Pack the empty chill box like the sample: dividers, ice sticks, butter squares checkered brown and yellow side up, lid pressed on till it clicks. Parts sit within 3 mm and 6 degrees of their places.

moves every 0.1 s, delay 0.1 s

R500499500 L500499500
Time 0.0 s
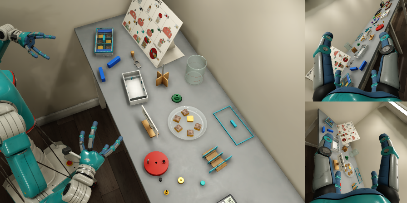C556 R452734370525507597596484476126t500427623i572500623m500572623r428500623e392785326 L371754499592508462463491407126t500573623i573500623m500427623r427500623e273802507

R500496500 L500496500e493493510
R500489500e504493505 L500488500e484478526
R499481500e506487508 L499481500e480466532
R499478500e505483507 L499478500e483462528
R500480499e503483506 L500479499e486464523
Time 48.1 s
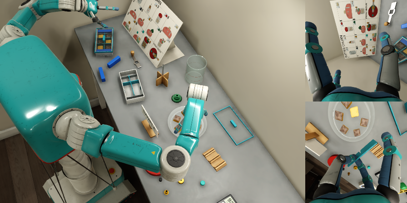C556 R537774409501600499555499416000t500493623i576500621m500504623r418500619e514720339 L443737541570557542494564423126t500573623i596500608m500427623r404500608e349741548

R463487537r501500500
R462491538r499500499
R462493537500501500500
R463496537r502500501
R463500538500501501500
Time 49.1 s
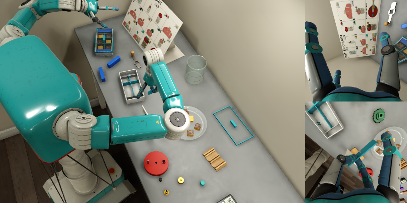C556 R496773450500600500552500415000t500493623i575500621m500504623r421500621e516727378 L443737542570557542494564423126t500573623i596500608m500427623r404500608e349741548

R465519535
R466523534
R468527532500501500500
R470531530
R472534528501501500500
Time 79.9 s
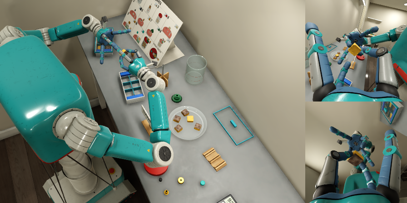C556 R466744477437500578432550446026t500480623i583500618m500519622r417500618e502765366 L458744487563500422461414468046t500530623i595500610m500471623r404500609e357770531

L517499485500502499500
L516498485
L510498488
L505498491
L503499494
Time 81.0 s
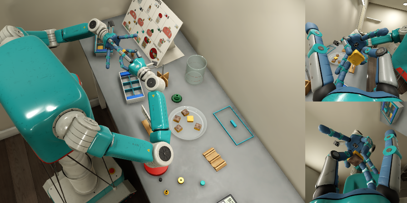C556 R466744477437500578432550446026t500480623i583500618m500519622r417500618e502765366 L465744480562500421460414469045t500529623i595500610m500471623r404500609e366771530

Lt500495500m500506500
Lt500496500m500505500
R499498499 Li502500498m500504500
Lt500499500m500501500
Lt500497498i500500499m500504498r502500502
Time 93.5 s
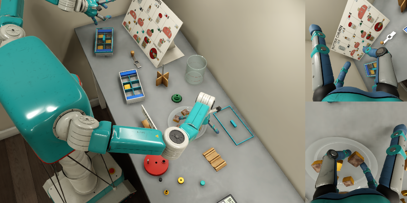C556 R553815425500600500460500409032t500477623i594500610m500522622r405500610e515740366 L443736541570558542536522409046t500530623i591500613m500471623r408500612e341706551

Rt500501500m500499500
Rt500504499i497500502m500494498r501500501
R499493500i495500504r503500502 L500498496497503500500
R499483500t500504499i495500504m500494498r504500503 L502498490493509501500
R494472503503498502500t500504498i495500504m500494498r504500503 L503498484490513502500
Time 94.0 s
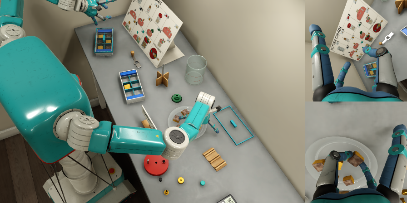C556 R553813425500600500460500409026t500480623i593500611m500520623r407500611e515740366 L443736540571559538533519408046t500530623i591500613m500470623r408500612e340706551

R483465508509495506500i495500504r505500504 L504498479489514502500
R475462513513493509500i495500504r505500504 L505498477489514501500
R472463514514492510500i495500504r505500503 L506499475489514500500
R472464516514492509500 L506501476489514499500
R471465517515492509500 L506502476489515498500e500502501
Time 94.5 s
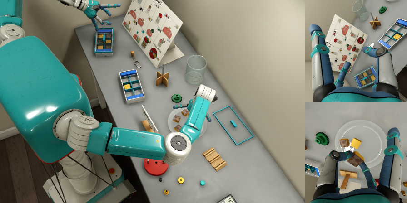C556 R542795431486597518469513406026t500481622i587500616m500520623r414500616e516734358 L446737528576565505507499400046t500530623i591500613m500470623r408500612e339705550

R470466517515493509500t500504499i500500499r503500501 L506501477489515497500
R469468517515493509500 L505501476489514496500
R469469517515493508500i500500499 L505502476489514495500
R468469518516493507500i498500501 L506503477489514495500
R467470518516493507500 L506504476489513494500
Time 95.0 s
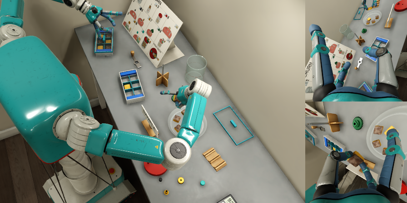C556 R523775443465583544478538410026t500481623i585500617m500520623r418500618e515733351 L451739513577556468477477405046t500530623i591500613m500470623r408500612e341711551

R467472519517494508500 L506504476489513493500
R466473520517494507500 L505504477489512492500
R465474520517495506500 L506504477489512491500
R465475520517495506500e498510502 L506504477489511491500
R465476520517495506500 L506505477489511490500
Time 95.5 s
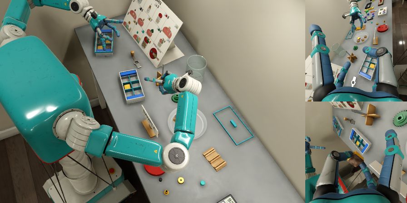C556 R504760454451560562481562424026t500481623i583500618m500520623r418500618e514738351 L454741499573535441452464420046t500530623i591500613m500470623r408500612e347728551

R464478520517496506500 L506506477489510489500
R463479521518496506500 L505506478489509489500
R462480522518496506500 L505506480489509489500
R462482522518497505500 L504505484488509488500
R461486523518498505500 L502503490491506490500
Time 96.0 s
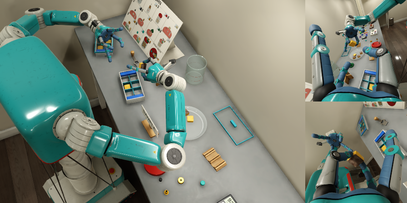C556 R485750465441534573478580444026t500481623i583500618m500520623r418500618e512747355 L457744488566509425433461437046t500530623i591500613m500470623r408500612e353751545

R460488523518498505500 L500501496496502495500
R464492520518499505500
R472497516518499504500
R482499510514500503500
R493499504507500502500
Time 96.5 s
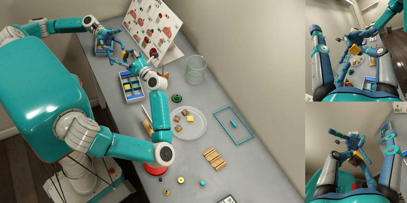C556 R467745476437503578471592473026t500481623i583500618m500520623r418500618e503764365 L458745487563500422428462442046t500530623i591500613m500470623r408500612e355761539

hold
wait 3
R499499499
R499500499
hold
hold
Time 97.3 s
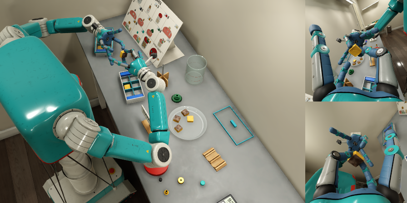C556 R466745477437500578470592476026t500481623i583500618m500520623r418500618e501767366 L458745487563500422428462442046t500530623i591500613m500470623r408500612e355761540

hold
L508500491501501500500t500499500i505500496m500501500
L516500484
L515500484501500501500e518495501
L510499487e513494502
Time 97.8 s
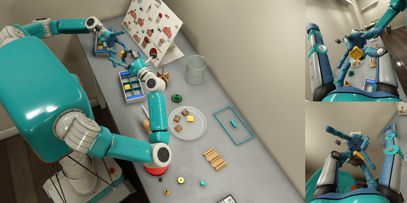C556 R466745477437500578470592476026t500481623i583500618m500520623r418500618e500768366 L463745482563501422428462442045t500529623i595500610m500471623r408500612e361760539

L505498491
L503498493
L502499496
hold
hold
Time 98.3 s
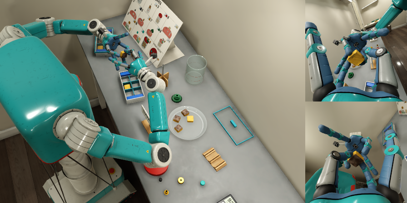C556 R466745477437500578470592476026t500481623i583500618m500520623r418500618e501768366 L465745479563501422428462442044t500529623i596500609m500471623r408500612e364759539

hold
Lt500495500m500505500
hold
Lt500495500m500505500
Lt500495500m500505500
Lt500495500m500505500
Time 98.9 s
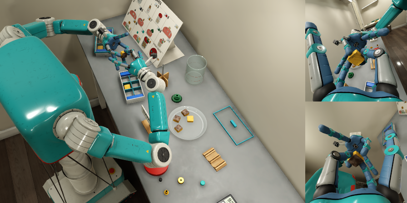C556 R466745477437500578470592476026t500481623i583500618m500520623r418500618e501768366 L465745479563501422428462442035t500524623i596500609m500476623r408500612e364759539

Lt500498499m500503499
Lt500496499i499500501m500506498r498500498
Li497500503r499500499
Lt500496499i496500503r500500499
Li496500503r499500500
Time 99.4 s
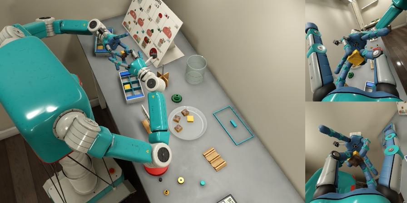C556 R466745477437500578470592476026t500481623i583500618m500520623r418500618e501768366 L465745479563501422428462442027t500520623i594500610m500480623r409500613e364759539

Li497500502
Li496500503r499500499
Li495500503
Rt500502499m500497499 Lt500496498i495500503m500506498r503500502
Rt500500501m500499500 Lt500495498i496500503r504500503
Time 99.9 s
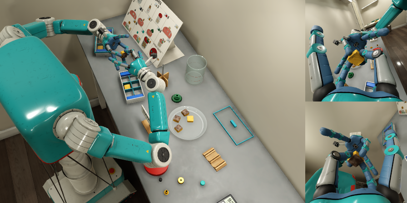C556 R466745477437500578470592476026t500481623i583500618m500520623r418500618e501768366 L465745479563501422428462442027t500520623i588500615m500480623r409500613e364759539

Rt500498500m500502500 Li497500502r504500503
Rt500497500m500503500 Lr504500503
Rt500496500m500504500 Li498500501
Rt500493500i504500498m500507500r496500498
Ri508500495r491500495
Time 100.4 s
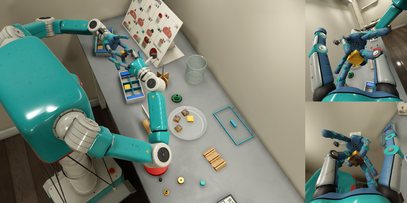C556 R466745477437500578470592476033t500477623i583500618m500523623r418500618e501768366 L465745479563501422428462442026t500519623i584500617m500480623r414500617e364759539

Ri509500494r490500494 Li499500501r499500499
Rt500498500i509500494r491500494
Ri506500495r494500495
R501499497i504500497 Lr501500501
R504499493i502500498
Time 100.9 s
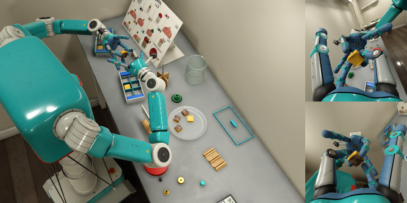C556 R467745477437500578470592476044t500471623i593500611m500529623r406500610e501768366 L465745479563501422428462442026t500519623i583500618m500480623r414500616e364759539

R510499485r497500498 L498499501
R517498476i503500497 L495499504r499500499
R520496475498502496500r498500498 L497502504504501501500
R519492482495504490500i503500497 L505507500512501502500
R519490487493506487500i502500498 L512513498517501503500r501500500
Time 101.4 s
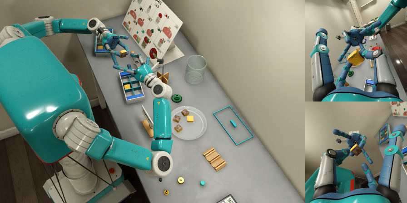C556 R474745467439505579474593474044t500471623i594500611m500529623r404500609e501766358 L464747481562506422428464440026t500519623i583500618m500480623r414500617e363759540

R518491489492507486500 L512516498519501504500
R517491489492507485500 L509518497519502504500r503500502
R517491489493507484500 L507518497519502504500
R518493489493507485500i502500498 L506519497518503504500
R518493488493507485500 L506519497518503504500
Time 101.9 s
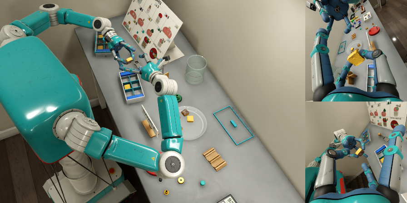C556 R485741462455531584496593463044t500471623i593500611m500529623r404500609e511747348 L470757480558537427428482433026t500519623i583500618m500480623r416500618e372744545

R518493488493507485500 L506519497518504505500
R517493488493507485500i502500498 L506519497518504505500
R517494489493507485500 L505519497518505505500
R518494489493508485500 L505519497518505505500
R519494489494508485500i502500498 L505520498518506506500
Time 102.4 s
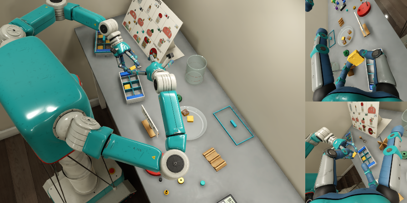C556 R497739455479552583516585450044t500471623i592500612m500529623r404500609e514731342 L473769479548565440423497436026t500519623i583500618m500480623r417500618e383734544

R518494488494507485500 L505520497517506506500
R518495488494507484500i502500498 L505520497517506506500
R517496489494508484500 L504520497516507506500
R518496489495508485500 L504519497516507507500
R518496489495508485500 L504520497516507507500
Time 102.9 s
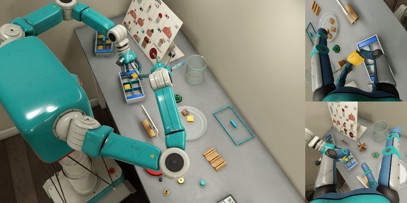C556 R508737449508563577532572438044t500471623i590500614m500529623r404500609e513720338 L476782479532586459416506447026t500519623i583500618m500480623r417500618e396728538

R518496488495508484500i504500497 L504520497516508508500
R517497489495508484500 L504520497515508508500
R518498489495508484500 L504520497515508508500
R518498489495507485500i503500497 L503521497515508509500
R516499490495507485500i503500497 L503519497514509509500
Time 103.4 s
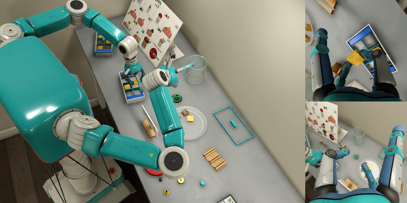C556 R519737443538563568541554426044t500471623i593500611m500529623r404500609e513716337 L478794479513598483408506462026t500519623i583500618m500480623r417500618e411725526

R512500492496508484500i503500497 L502514497514509509500
R506499495497506487500i502500498 L501508498511506507500
R502498498 L500502499505503504500
R500498500500501499500 L499499500501501501500
R499499500i502500498
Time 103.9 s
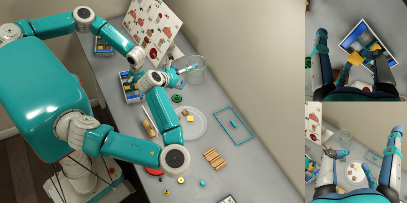C556 R525736440556557560543541420044t500471623i592500612m500529623r404500609e514716339 L479800479500600500404500473026t500519623i583500618m500480623r417500618e420725513

Ri504500496
L500503499
L500510499501499499500
L500514499
L500512500501500500500
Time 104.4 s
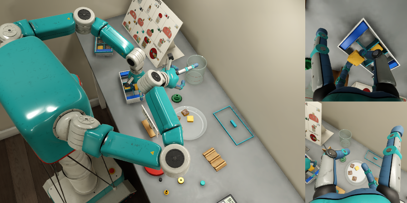C556 R525737440556557560543542420044t500471623i592500612m500529623r404500609e514716339 L479803479501600501404501472026t500519623i583500618m500480623r417500618e420727513

L500507500
hold
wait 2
Lt500499499i501500499m500503499r499500499
Lt500513504i504500497m500490504r496500497
Lt500530505i509500494m500469505r491500494
